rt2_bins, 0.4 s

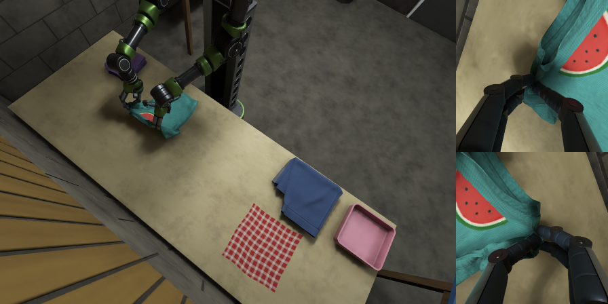R 539 -109 99, 52 -1 -86, 73 -51 45, 0, tips 0 5 142, 12 16 146, -12 14 143. L 541 71 99, 52 -1 -85, -75 -49 -45, 0, tips 0 7 146, 12 -4 146, -12 -4 148. Base. Camera 781 592 1113, -33 -15 -93, -60 79 8

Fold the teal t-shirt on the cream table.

0 128 128 128 128 128 128 254 128 128 128 128 128 128 128 128 128 128 128 127 128 128 128 255 128 128 128 128 128 128 128 128 128 128 128 128
